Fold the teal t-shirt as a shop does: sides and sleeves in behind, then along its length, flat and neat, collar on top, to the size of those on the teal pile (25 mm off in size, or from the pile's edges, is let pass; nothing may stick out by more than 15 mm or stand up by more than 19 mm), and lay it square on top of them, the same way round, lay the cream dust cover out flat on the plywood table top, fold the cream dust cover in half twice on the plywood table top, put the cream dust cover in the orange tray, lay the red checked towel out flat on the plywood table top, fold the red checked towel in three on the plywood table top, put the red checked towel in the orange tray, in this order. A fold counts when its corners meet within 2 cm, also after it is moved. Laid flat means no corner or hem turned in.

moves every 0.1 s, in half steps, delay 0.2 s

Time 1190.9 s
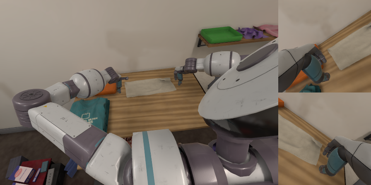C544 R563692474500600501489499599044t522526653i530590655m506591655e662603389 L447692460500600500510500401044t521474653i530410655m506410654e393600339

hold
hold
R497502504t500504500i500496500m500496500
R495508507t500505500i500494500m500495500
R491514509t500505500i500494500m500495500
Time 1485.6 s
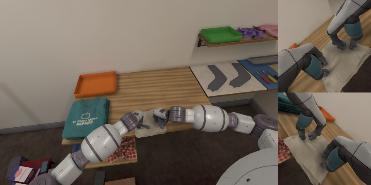C544 R518715391498600503449497586014t521540653i530575655m506575655e647674349 L484715389500600504484504401016t522460653i530425654m506425654e395663281

R503506480 L502506483t500502501
R503506480 L502506483
R503506480 L501506481
R501506481t500496500 L501506481
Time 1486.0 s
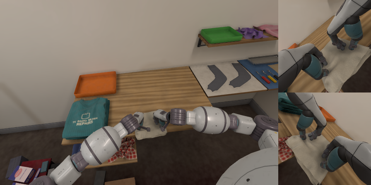C544 R518715388498600503449496586014t522541653i530575655m506575655e648675349 L485715386500600504484504401014t521459653i530424654m506425654e394663279

R501506481 L502506483
R502506483 L501506486
R501506486t500497501 L502506487
R501506490 L501506490
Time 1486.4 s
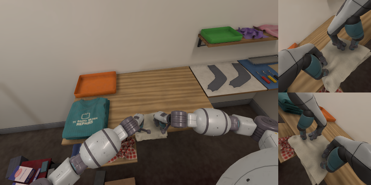C544 R518715384498600503449497586014t522540653i530575655m506575655e648675348 L485715382500600504484504401014t521459653i530424654m506425654e393663277

R502506492 L501506493
R502506495 L499506494t500504501
Rt500497501
hold
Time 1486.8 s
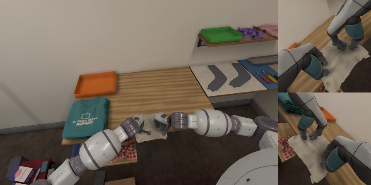C544 R519715382498600503449497586014t522541653i530575655m506575655e649676348 L485715381500600504484504401014t521459653i530424654m506425654e393663277

hold
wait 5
R501498497 L499500498t501505501
R501492497 L499492498
R501486497 L501486497t501504501
